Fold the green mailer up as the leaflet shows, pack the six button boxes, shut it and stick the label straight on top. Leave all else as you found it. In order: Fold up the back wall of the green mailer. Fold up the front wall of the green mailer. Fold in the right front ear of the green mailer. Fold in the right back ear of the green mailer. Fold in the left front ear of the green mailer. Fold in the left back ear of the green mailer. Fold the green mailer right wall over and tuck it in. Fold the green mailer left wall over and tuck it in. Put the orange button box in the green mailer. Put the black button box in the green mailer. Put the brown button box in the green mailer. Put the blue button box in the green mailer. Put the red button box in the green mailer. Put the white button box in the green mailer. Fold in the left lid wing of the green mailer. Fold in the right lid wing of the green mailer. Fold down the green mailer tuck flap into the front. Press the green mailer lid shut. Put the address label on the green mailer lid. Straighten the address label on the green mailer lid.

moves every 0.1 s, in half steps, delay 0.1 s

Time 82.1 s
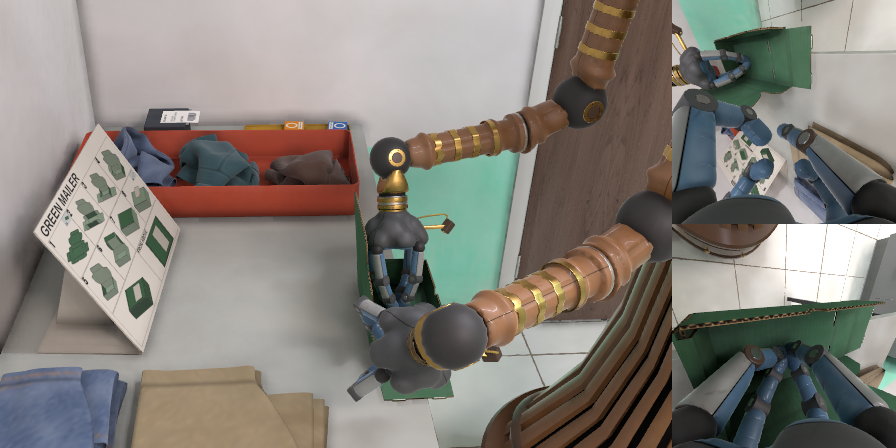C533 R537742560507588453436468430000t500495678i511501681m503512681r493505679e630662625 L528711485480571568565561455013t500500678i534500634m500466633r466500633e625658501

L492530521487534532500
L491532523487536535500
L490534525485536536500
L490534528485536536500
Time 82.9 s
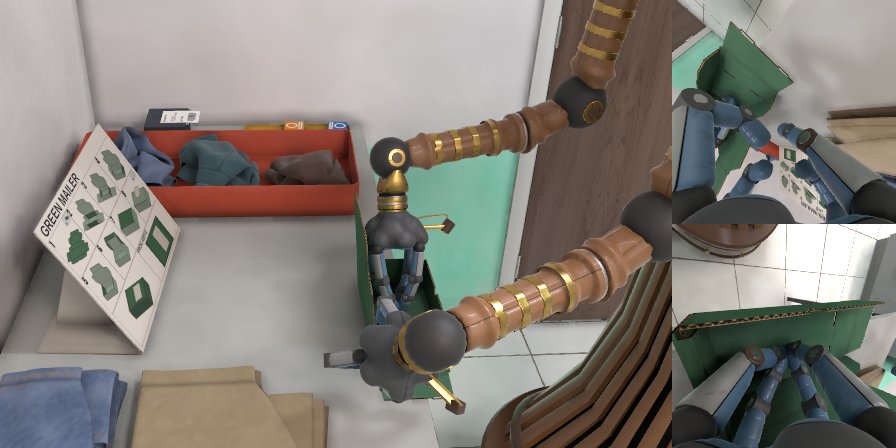C533 R537742560507588453436468430000t500495678i511501681m503512681r493505679e630662625 L523725495479574564500566424015t500500678i534500632m500466632r466500632e627659502

L493536540488530529500
L494532542492522521500
L497522554494512513500
L499508577496504505500
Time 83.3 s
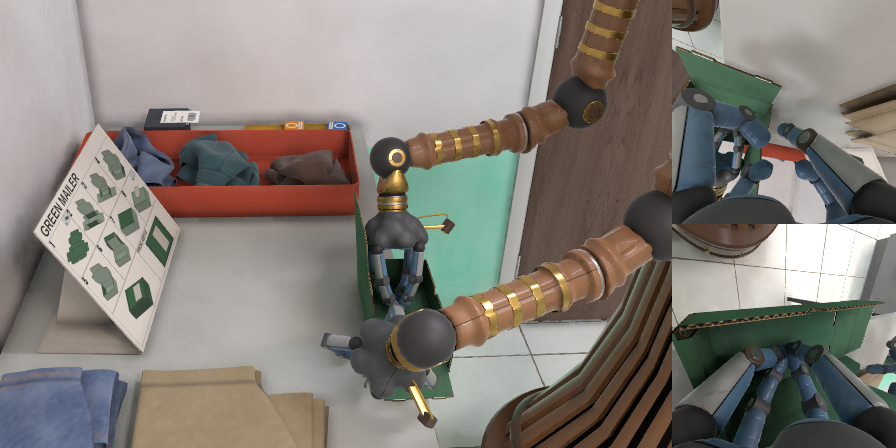C533 R537742560507588453436468430000t500495678i511501681m503512681r493505679e630662625 L522732502479575563470556423015t500500678i534500632m500466632r466500632e629660503

L514500570501492494500
L533496536505478482500
L538496511509472477500
L530496507509474480500
